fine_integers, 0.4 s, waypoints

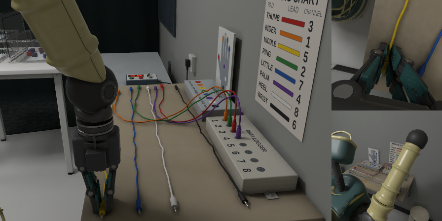R 543 -71 818, 0 0 -100, 98 21 0, 10. Base. Camera 718 -573 1219, -9 92 -38, 100 10 0
54265,-7081,81763,-19700,-24461,0,1035,0,0,0

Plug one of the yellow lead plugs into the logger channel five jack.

54267,-7023,82590,-19730,-24392,-52,0,-1,2,0
